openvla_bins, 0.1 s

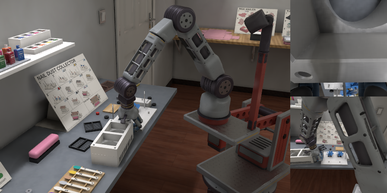R -70 156 1478, 6 78 63, -97 -9 21, 12, tips 18 -14 131, 18 14 130, -18 5 130, -18 -7 130. Base. Camera 1530, 0 -92 -40

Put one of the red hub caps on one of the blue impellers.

128 118 123 128 128 128 0 128 128 128 128 128 128 128 128 128 128 128 128 128 128 128
